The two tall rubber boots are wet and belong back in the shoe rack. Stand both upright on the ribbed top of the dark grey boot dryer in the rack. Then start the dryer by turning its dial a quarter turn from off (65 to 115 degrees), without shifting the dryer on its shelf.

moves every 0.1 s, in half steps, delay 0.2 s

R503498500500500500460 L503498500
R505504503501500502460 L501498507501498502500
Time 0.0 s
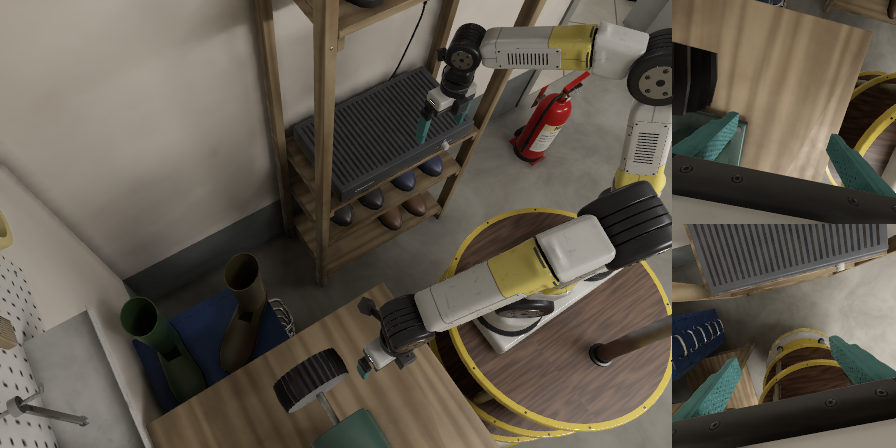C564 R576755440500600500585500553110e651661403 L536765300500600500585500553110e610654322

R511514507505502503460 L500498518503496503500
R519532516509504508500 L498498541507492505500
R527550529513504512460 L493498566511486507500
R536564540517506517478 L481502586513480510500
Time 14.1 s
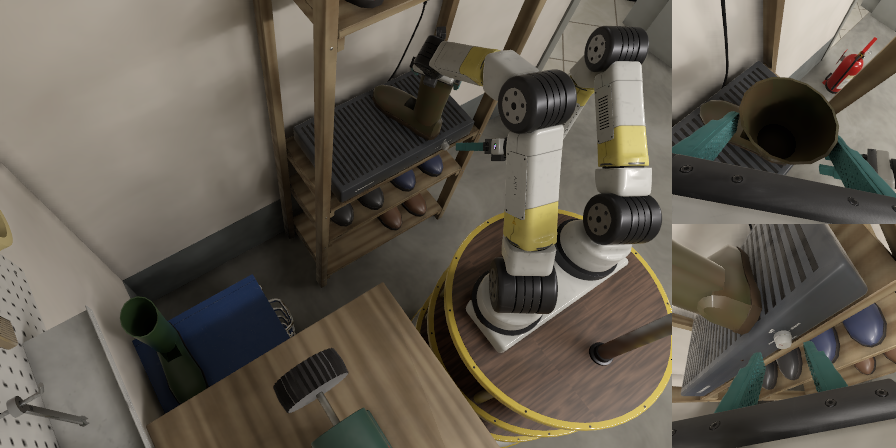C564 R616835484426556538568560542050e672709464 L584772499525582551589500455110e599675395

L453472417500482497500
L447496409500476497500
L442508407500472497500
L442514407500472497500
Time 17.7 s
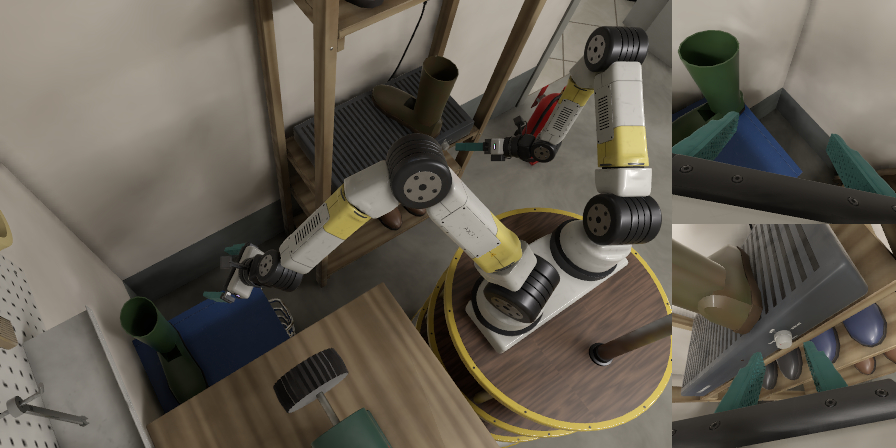C564 R616835484427556538568560542050e672709464 L438790356438574526534495594110e544684363

L413512437497474505500e451566504
L416512438497474505500e453568503
L422510445497476505500e457566499
L439506452497482505500e466556497
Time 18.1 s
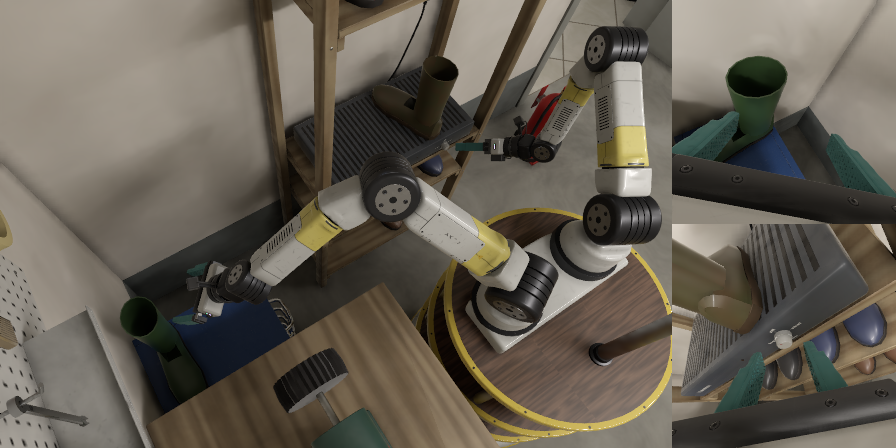C564 R615835484427556538568560542050e672709464 L416794341432572511514498599110e533697363

L460502468498488504500
L479498484500492503500
L493496495
hold
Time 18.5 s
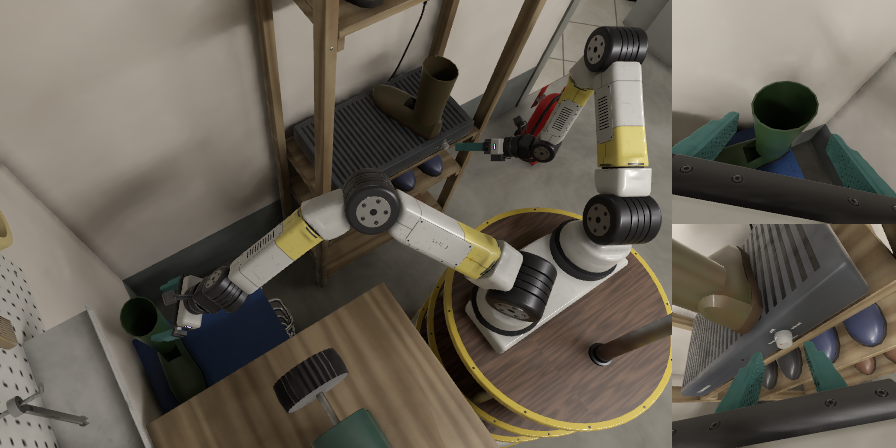C564 R615835484427556538568560542050e672709464 L404796332429571501501499600110e526709362

hold
L503498500
hold
L504498502
L504496502
hold
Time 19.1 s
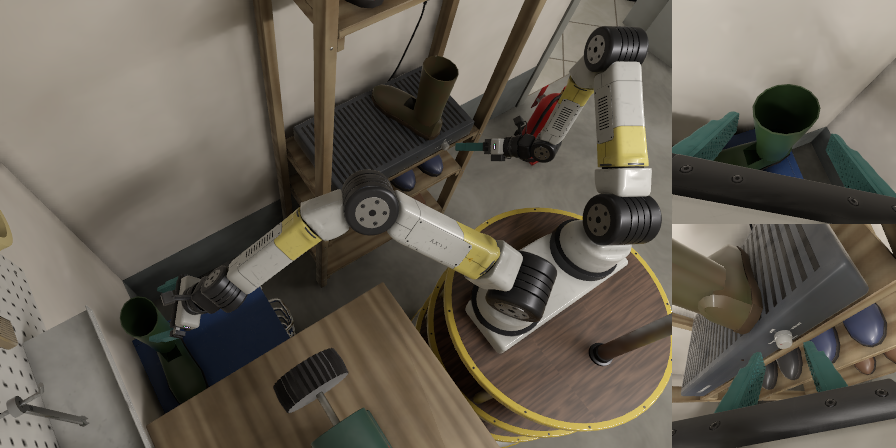C564 R615835484427556538568560542050e672709464 L404796332429571501501499600110e525710362

hold
hold
L494506500500502500500
L486516499500506500500
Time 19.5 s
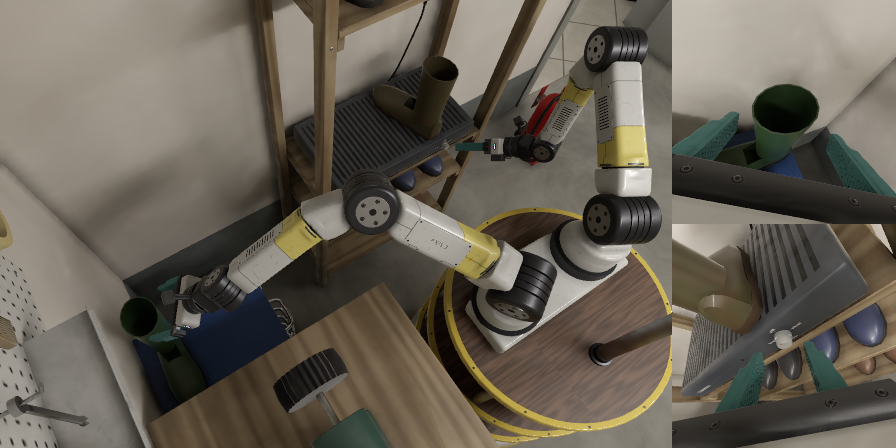C564 R615835484427556538568560542050e672709464 L404796332429571501501499600110e525709362

L476530499500508500500
L466536500500508500500
L462540501500506500500
L462536501498504501500
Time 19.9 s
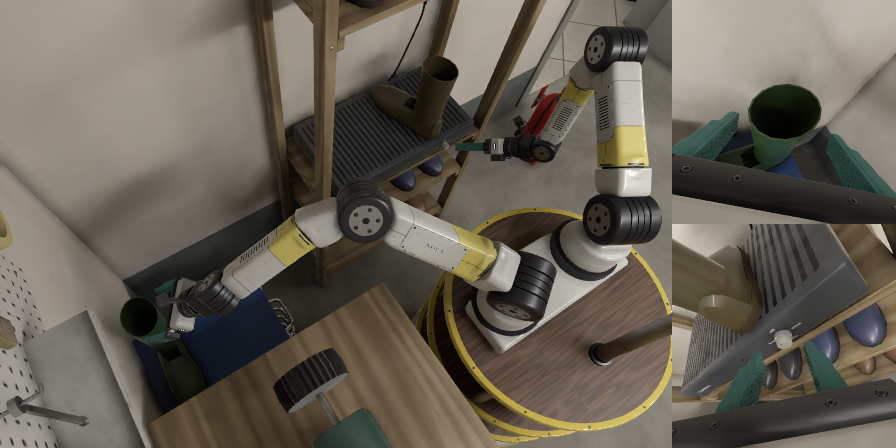C564 R615835484427556538568560542050e672709464 L400800332429571503504500600110e522714360

L467532502
L473528502
L477524501501500502500
L480520501
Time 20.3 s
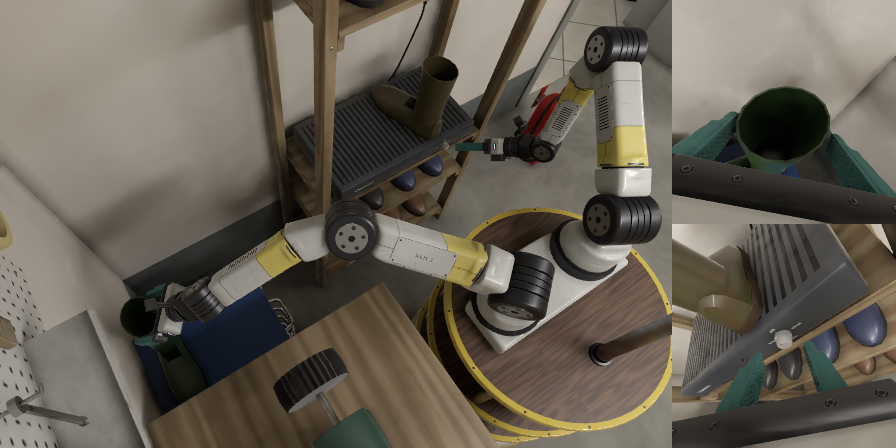C564 R615835484427556538568560542050e672709464 L391809333430571505507500600110e517727356

L483516499
L487510500
L494506500
hold
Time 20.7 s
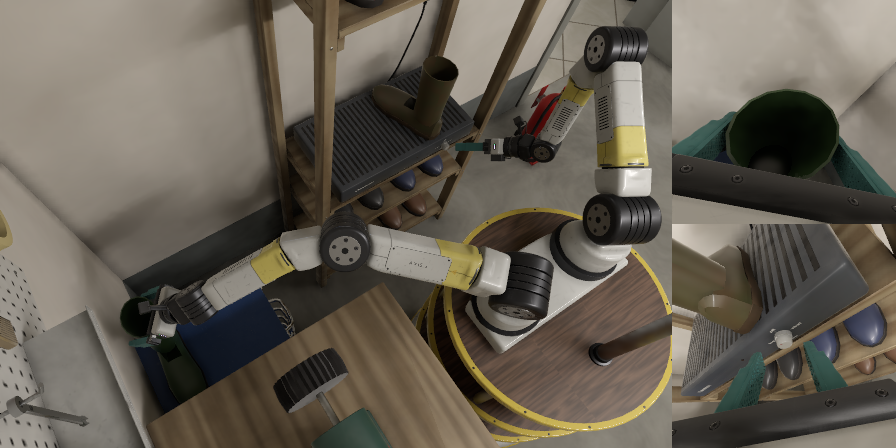C564 R615835484427556538568560542050e672709464 L386814333430571505507500600110e514736353

hold
L503496500500500500460
L503496500500500500460
L503496500500500500460
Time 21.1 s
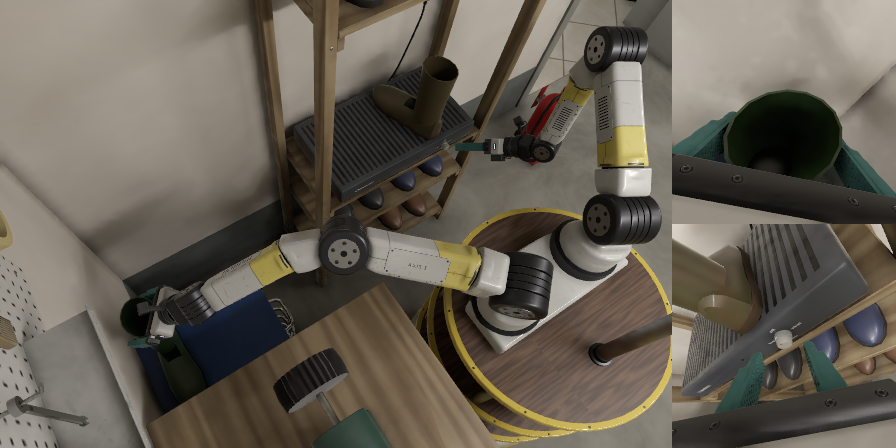C564 R615835484427556538568560542050e672709464 L385815333429571505507500600110e514738352

L503498500500500500460
L503498500500500500490
L503498500500500500490
L503498500500500500490
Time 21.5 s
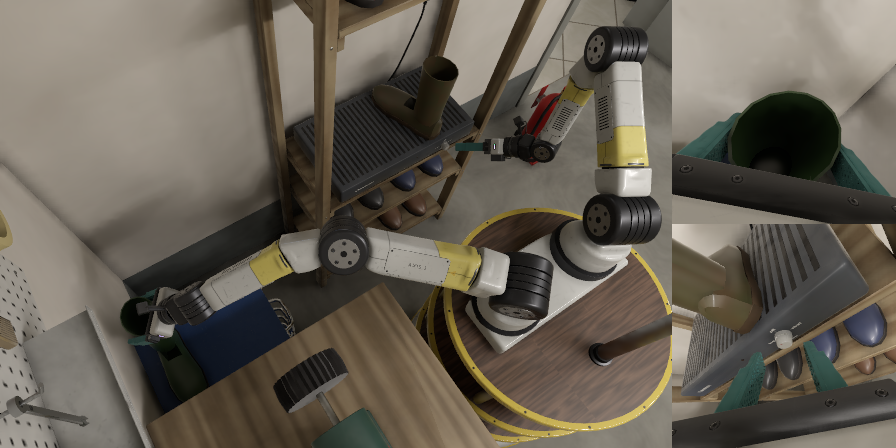C564 R615835484427556538568560542050e672709464 L385815333430571505507500600097e514738352

L503498500500500500490
L503496500500500500490
L503492500500500500490
L504482499500500500490
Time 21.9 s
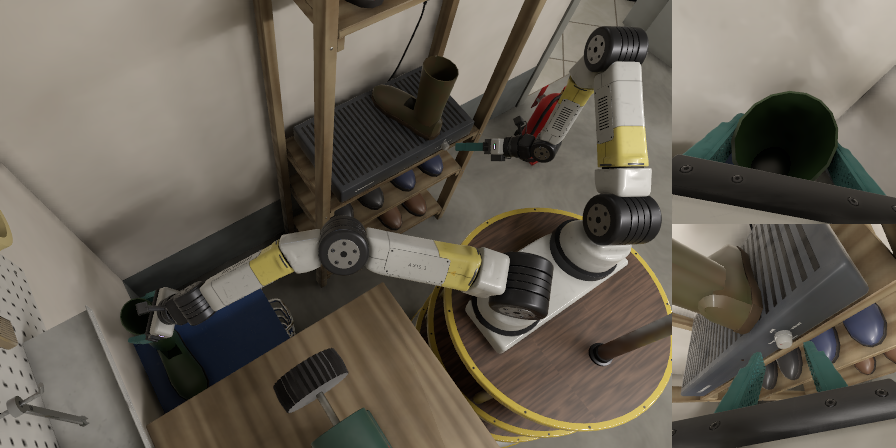C564 R615835484427556538568560542050e672709464 L385815333430571505507500600091e514738352

L504466499501500502490
L503452497500500503490
L504446499498500501490
L504450499499500498490
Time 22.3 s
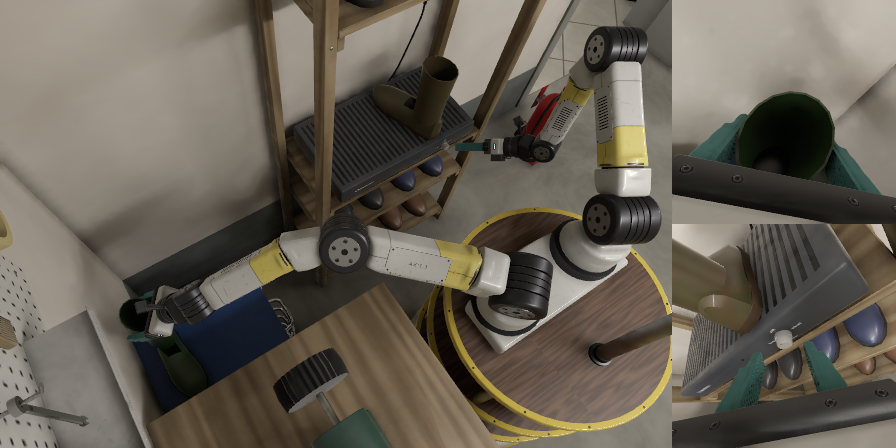C564 R615835484427556538568560542050e672709464 L385811333429571506507499600085e514736352

L503462497499500498490
L503474497498500501490
L504486499498500501490e501504507
L504492499500500500490
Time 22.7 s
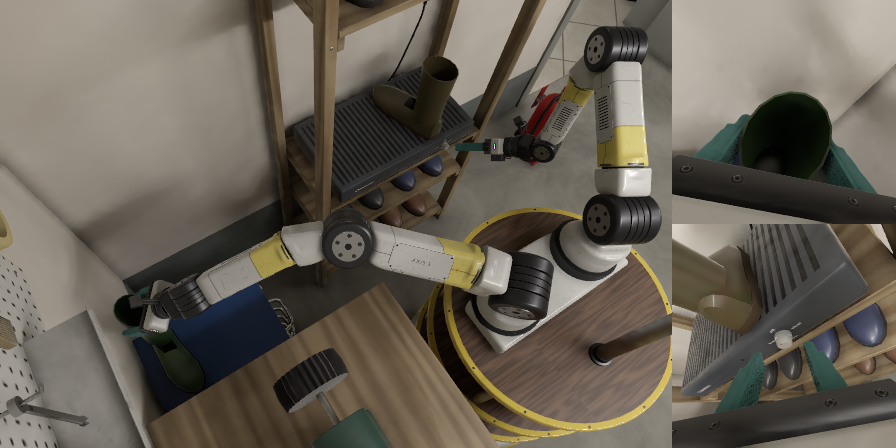C564 R615835484427556538568560542050e672709464 L385803333430571505507500600079e515731353

L504496499500500500490
L504494499500500500490
L506492500498500501490
L510484505497502500490
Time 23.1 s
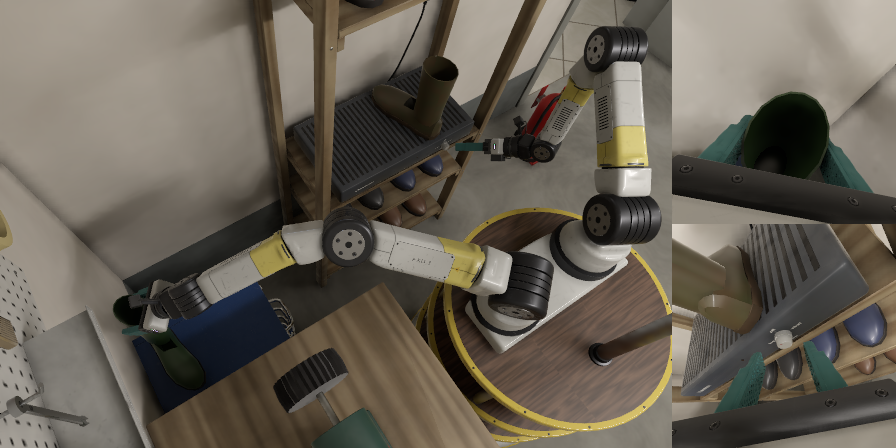C564 R615835484427556538568560542050e672709464 L385802333429571505507499600075e515731353

L518476511499502498490
L538464526500506500500
L562458542500510500500
L578454555500510500500e547412546
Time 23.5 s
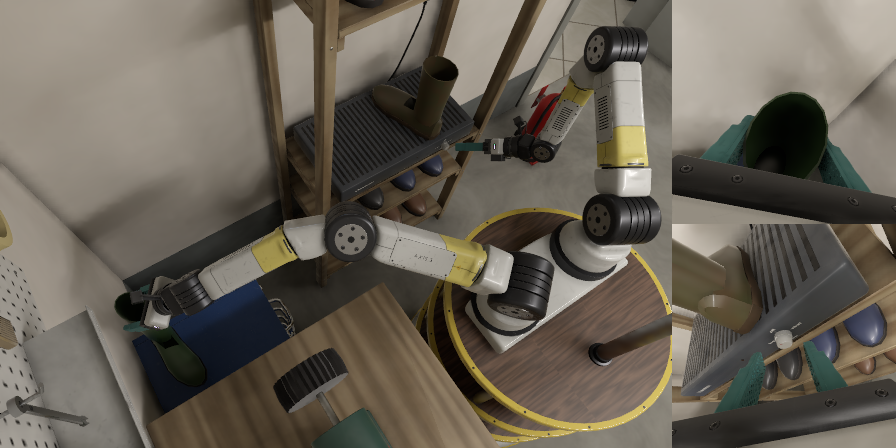C564 R615835484427556538568560542050e672709464 L387800334430571506508500600072e516728355

L584456560500512500500e553414544
L586456561499512498500
L587456560499512498500
L587456560500514500500
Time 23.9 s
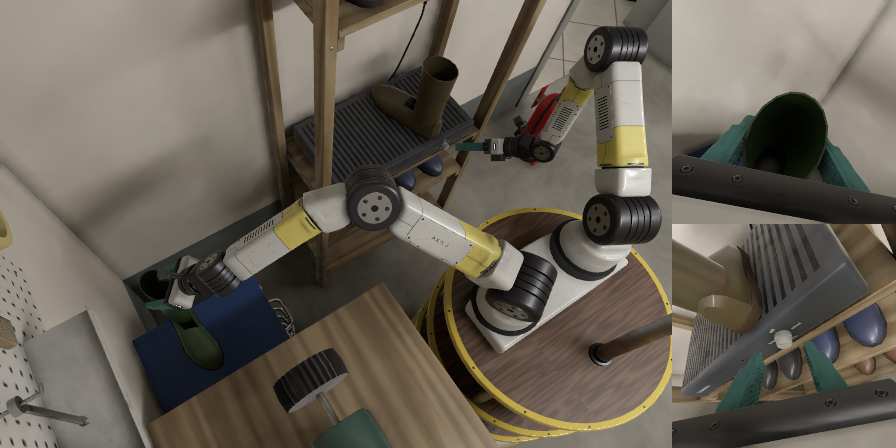C564 R615835484427556538568560542050e672709464 L404790347430570512517500599071e526708363

L589458558500514500500
L587456557500514500500e566432510
L587456557500514500500e569438507
L591456554500512500500
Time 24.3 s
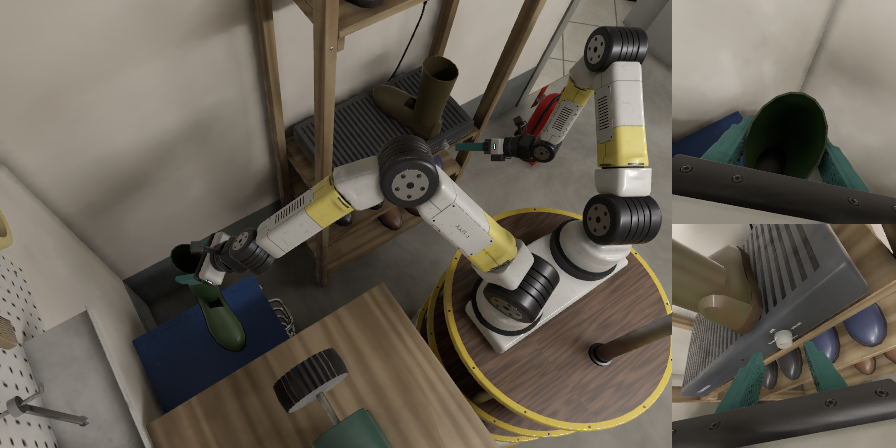C564 R615835484427556538568560542050e672709464 L423781360432571518526500596071e541690367

L592458553500512500500
L591458552500512500500
L591456549500514500500
L593458547500514500500
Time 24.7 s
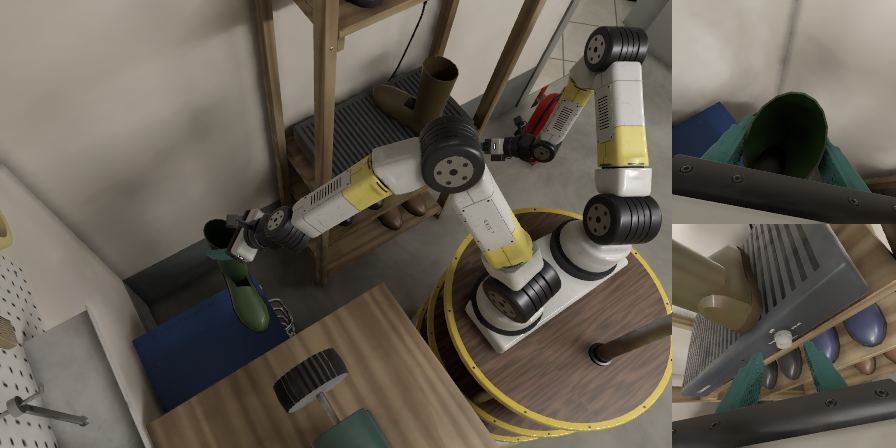C564 R616835484427556538568560542050e672709464 L442773372434571525535501594071e557675366

L594458546502512499500
L596460545500512500500
L592462540501510502500
L570472527501508502500
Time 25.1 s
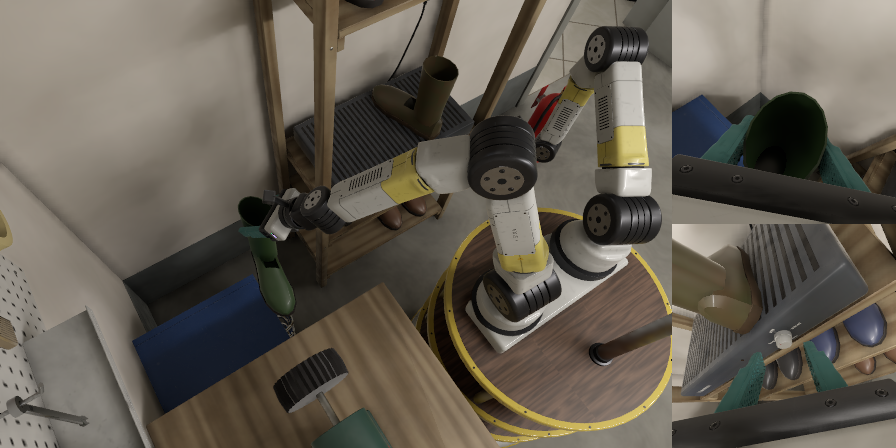C564 R616835484427556538568560542050e672709464 L462764383437571530544500590071e573663356

L545480517
L532486513500504500500
L532486513
L533486511500502500500
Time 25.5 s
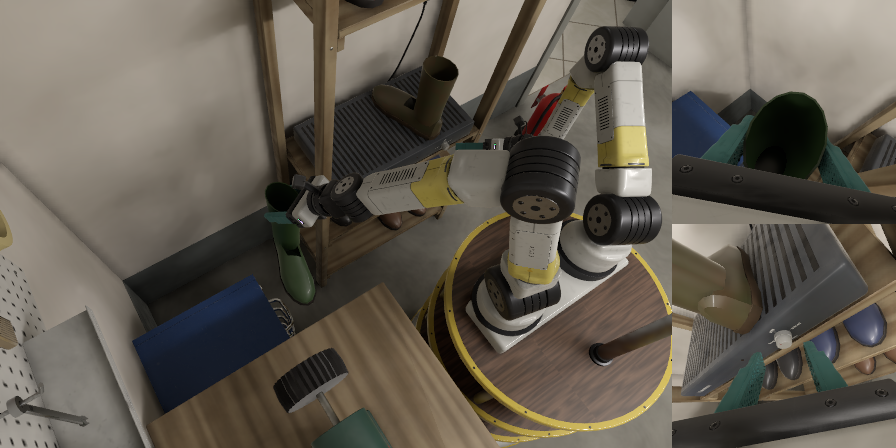C564 R616835484427556538568560542050e672709464 L475760388438571533548500588071e583657342

L535486510500504500500e519494492
L532488510e520496502
L529490510e519496504
L526490509500502500500e521496509
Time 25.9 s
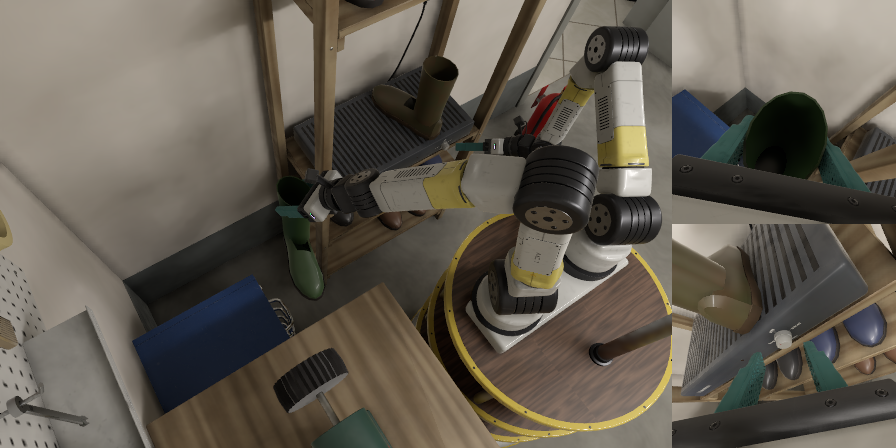C564 R616835484427556538568560542050e672709464 L483757391439571536550500587071e588656337

L526490506e523496512
L528488508e527496516
L529488507498502501500e530496519
L529488507e530496519
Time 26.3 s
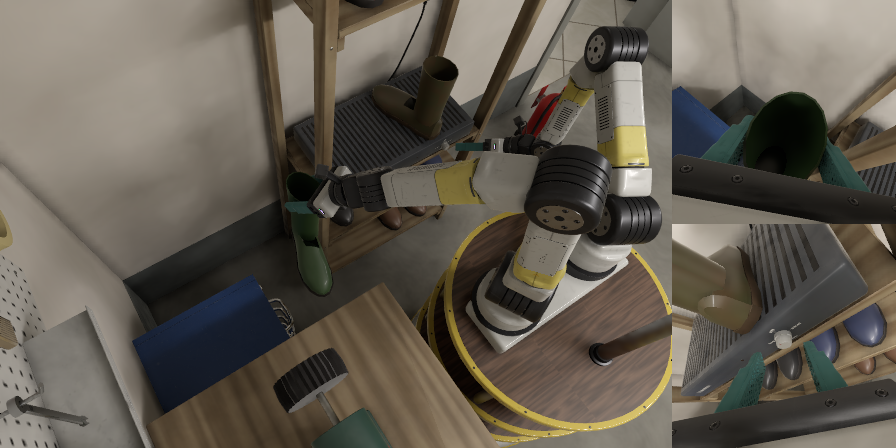C564 R616835484427556538568560542050e672709464 L488756394439571536551500586071e592655337

L531488505500502500500e532496520
L554486514500504500500e560496533
L584480528498504501500
L603478538498504501500
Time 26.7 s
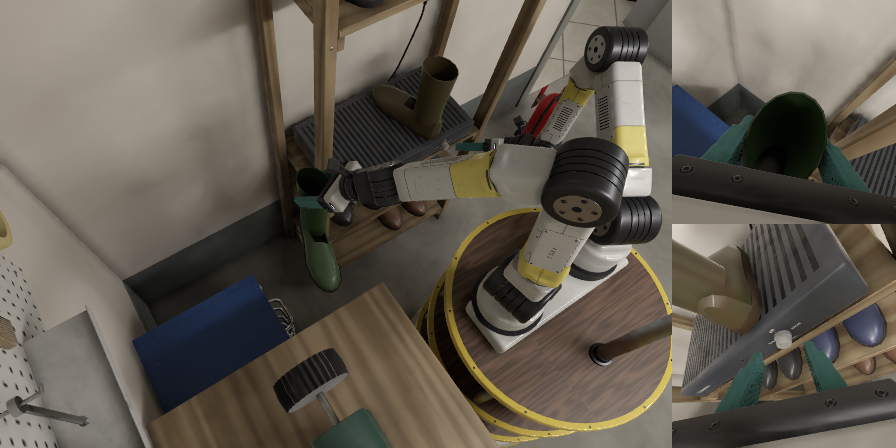C564 R616835484427556538568560542050e672709464 L494754396440571537552499585071e598654339

L603482541
L595488548
L591494554e609536557
L580498566e598544564
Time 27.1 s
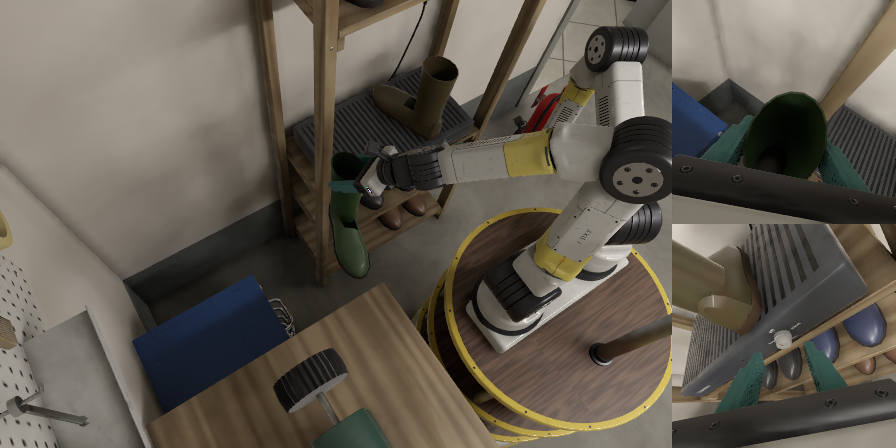C564 R616835484427556538568560542050e672709464 L515750406441571539554499584071e623656350

L569502578498496501500e593558582
L549510589498492501500e578570599
L532514596498492501500e559576607
L513516599498492501500e539580608
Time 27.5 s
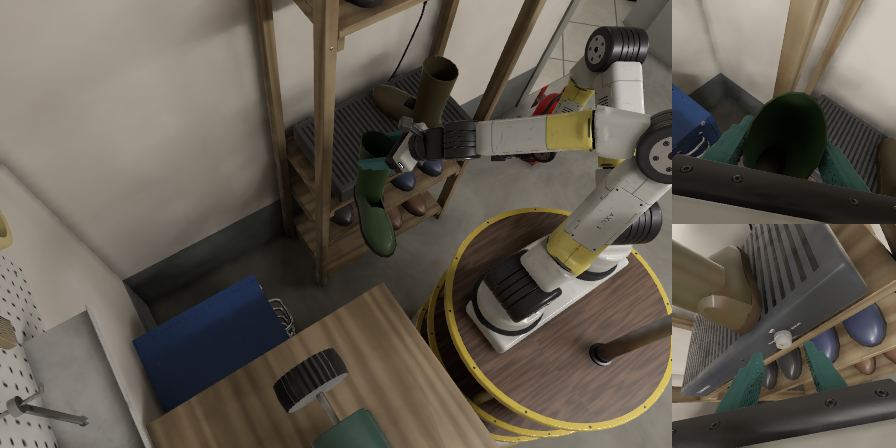C564 R616835484427556538568560542050e672709464 L532751422440571537552500585071e646665364

L500518599498492501500e524586608
L490518600498490501500e508586606
L483518601500490500500e495586599
L477516600500492500500e483586591
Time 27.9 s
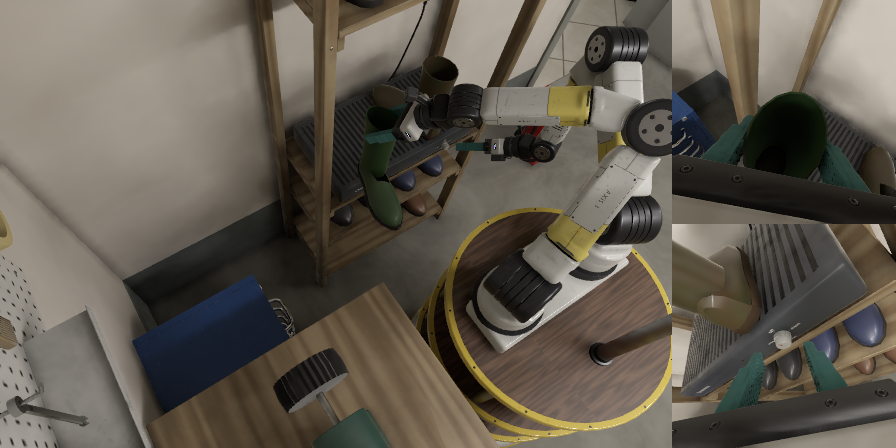C564 R616835485427556538568560542050e672709464 L535755444437571532546500589071e656683387

L472516600498492501500
L468514598500490503500
L466514599501490502500
L465514598501492502500e443578566
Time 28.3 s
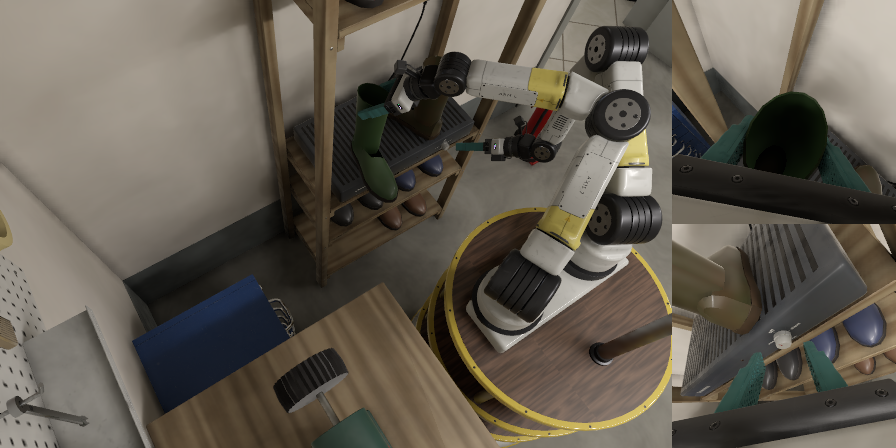C564 R616835484427556538568560542050e672709464 L531760464436571528540500592071e653701407

L462514595500492503500e434576561
L463514592500492503500e427570554
L465516585501494502500e420562544
L470522570501494502500
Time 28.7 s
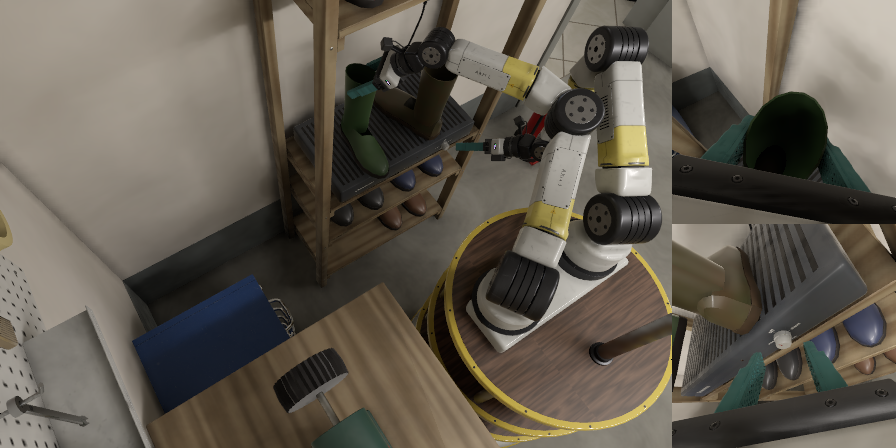C564 R616835485427556538568560542050e672709464 L523766489433571521531500595071e642718421

L477526553
L480526532500498500500
L479524512500500500500
L477518504
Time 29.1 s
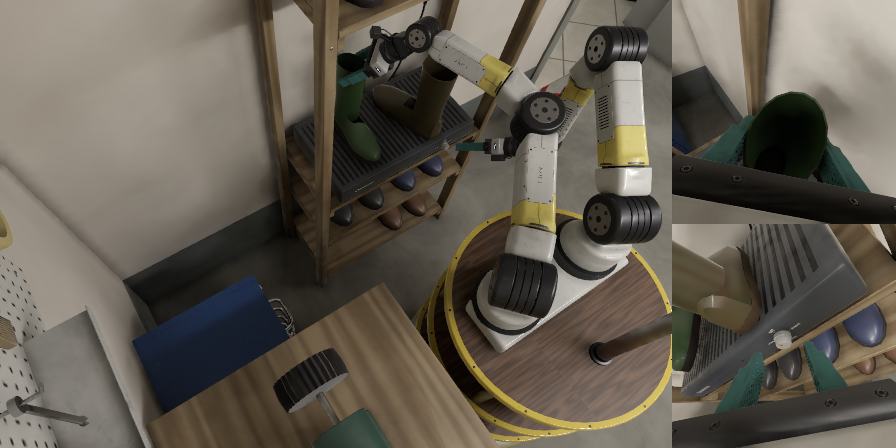C564 R616835485427556538568560542050e672709464 L517773504432571519527500596071e628730429

L479512502
L480506501
L484508500
L490508501
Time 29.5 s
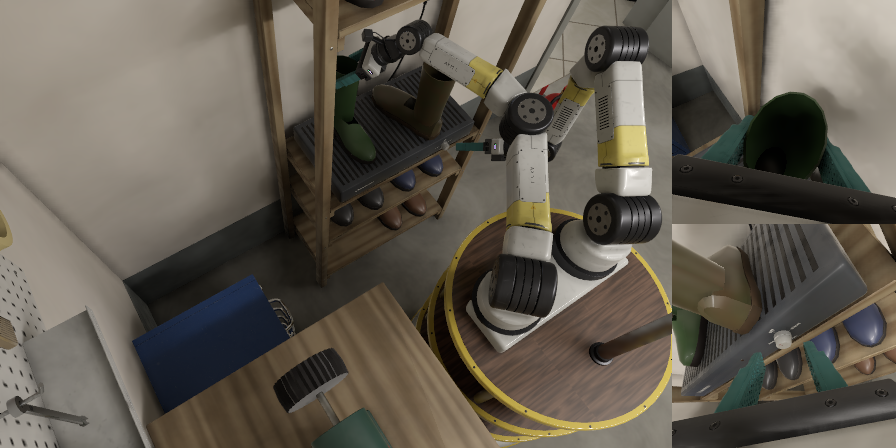C564 R616835484426556538568560542050e672709464 L512777505432571519527500596071e622733430

hold
hold
hold
L499512498502500499538
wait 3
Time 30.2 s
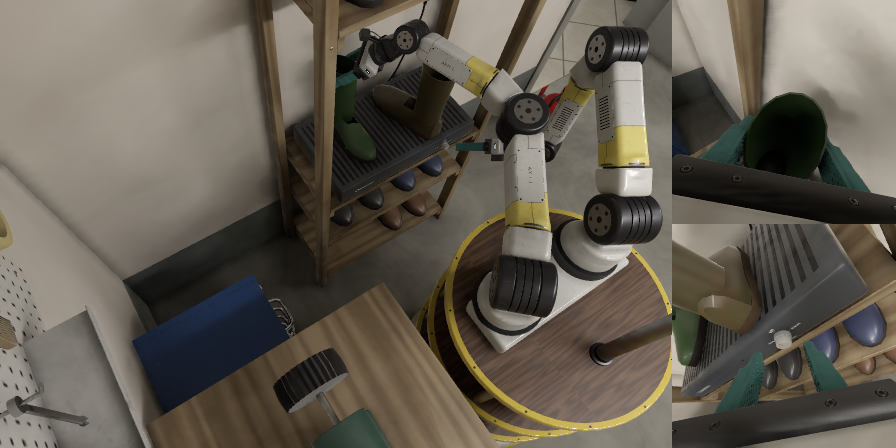C564 R616835484426556538568560542050e672709464 L511777506432571519527501596072e620733431

hold
hold
L499496496501500502500
hold
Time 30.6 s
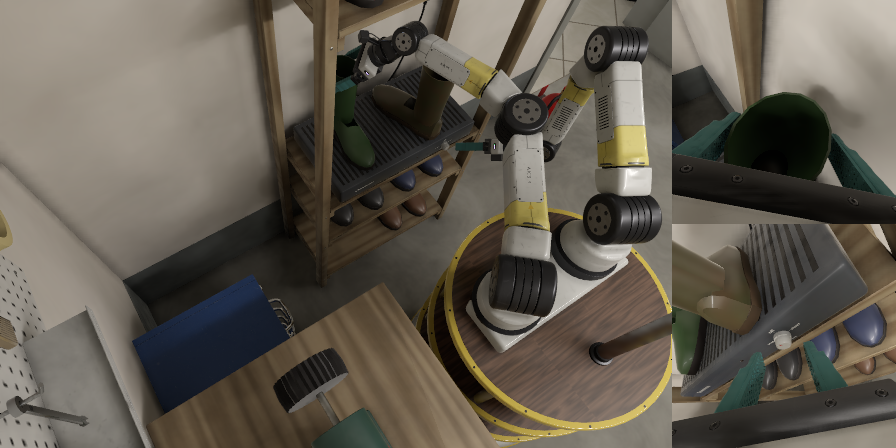C564 R616835485426556538568560542050e672709464 L511779506432571519527500596110e620734431

hold
Le492480496
Le486460493
Le485456492
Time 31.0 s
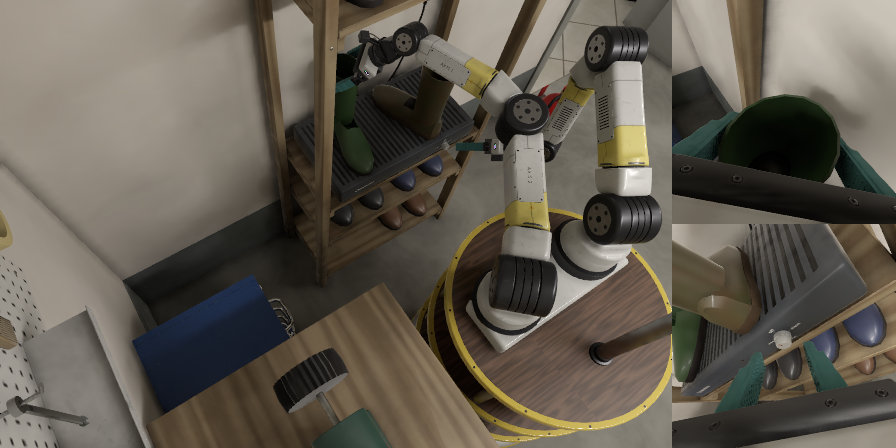C564 R616835485426556538568560542050e672709464 L511778506431570519527500596109e620734431

Le482462491
Le479464491
Le477466491
L506492495e484468490
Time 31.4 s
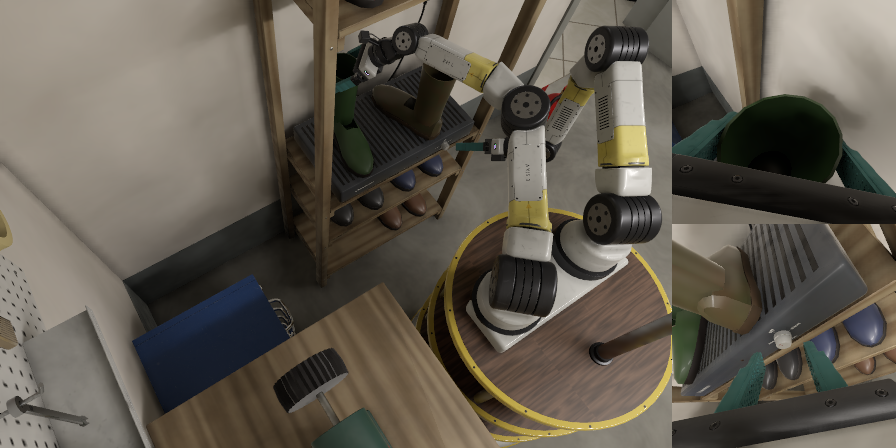C564 R616835484426556538568560542050e672709464 L511778506432570519527500596109e618725429

L515482493e498474491
L529468488
L544454484
L556440479
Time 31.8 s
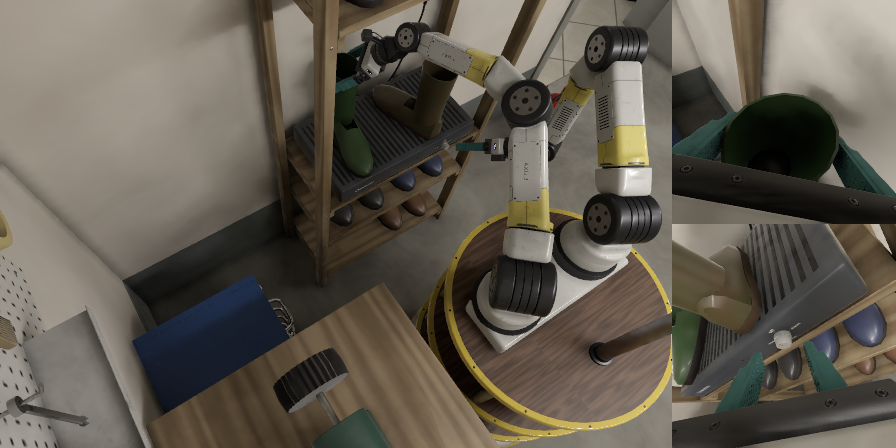C564 R616835484426556538568560542050e672709464 L513776505432570519527500596109e617717426

L566432473
L564438451499500496500
L553458421499500493500
L542474401498498491500
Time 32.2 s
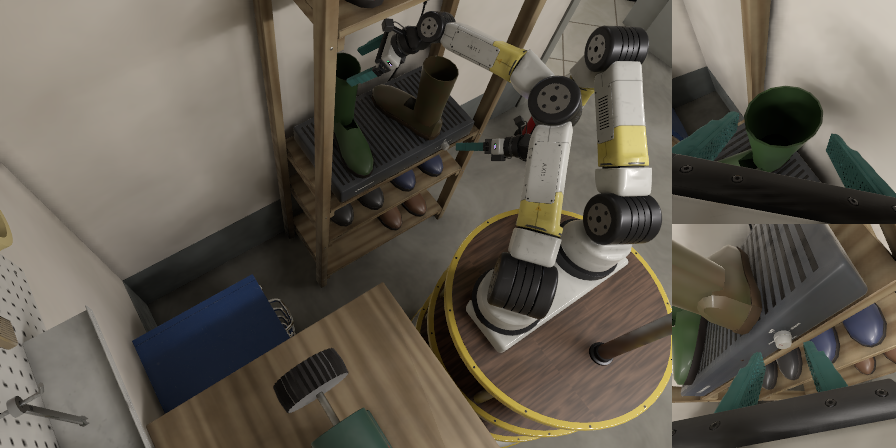C564 R616835484426556538568560542050e672709464 L524765502432570519527500596109e627708421

L540480395495498491500e545442441
L537482392495500491500e539444438
L537484392497500490500
L537484392497498490500
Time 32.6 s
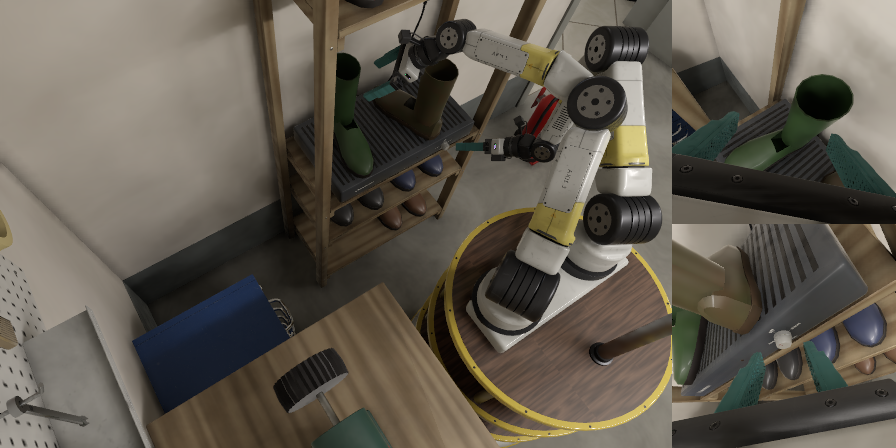C564 R616835484426556538568560542050e672709464 L536757480436575518527500596109e639693407

L536482394497498490500
L536482394495498488500
L537482392495498488500
L537484398495500488500
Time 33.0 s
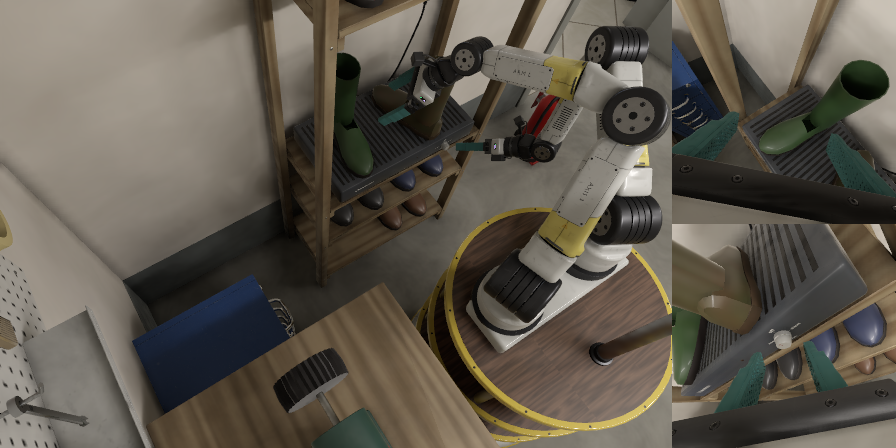C564 R616835484426556538568560542050e672709464 L544754457442580517527499596109e646679390

L533484406495500488500
L525488424497498490500e510480447
L517490449498498494500
L508494472497498497500
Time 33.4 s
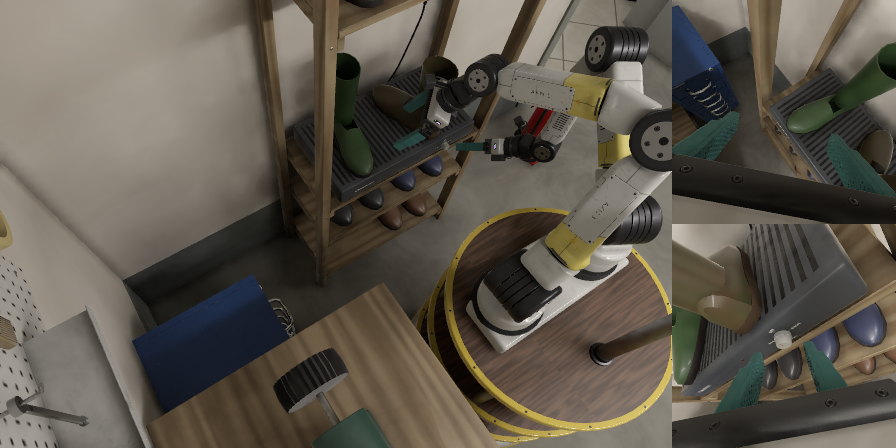C564 R616835484426556538568560542050e672709464 L552751437450585515528500596109e649669371

hold
hold
hold
hold
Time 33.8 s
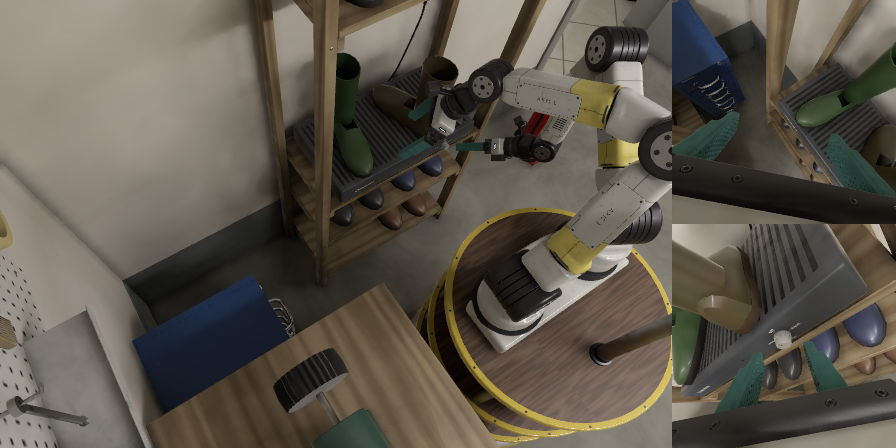C564 R616835484426556538568560542050e672709464 L554750432452586513527500596109e650668366

hold
L499498496
L498498494
L496498493
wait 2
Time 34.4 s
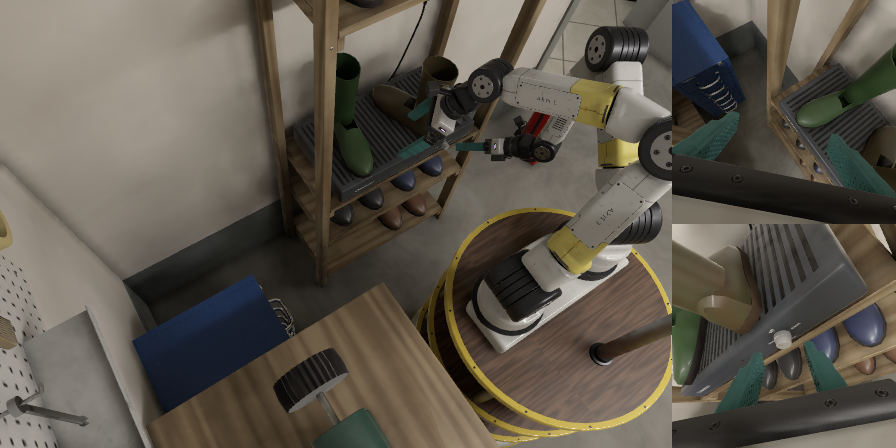C564 R616835484426556538568560542050e672709464 L554750431451586513527500596109e650668366

hold
R491506502
R480514507
R471522509
R469524510
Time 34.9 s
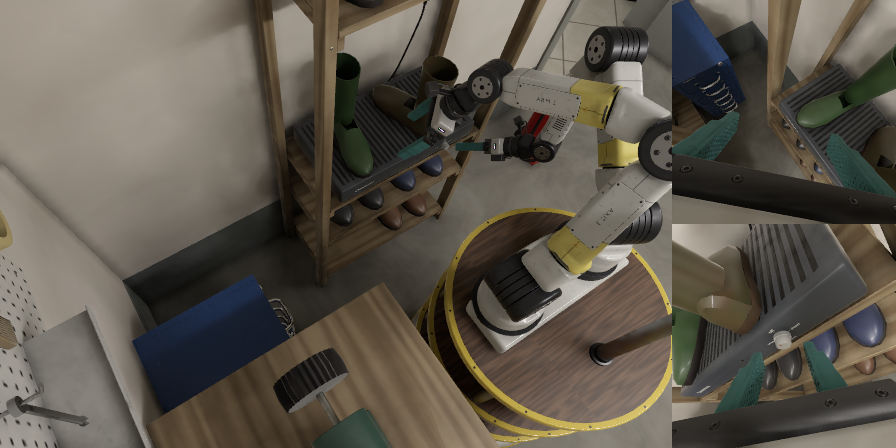C564 R615836485426556538568560542050e672710464 L553750431451586513527500596109e650668366

R471522512
R474518509
R478514508
R484510506
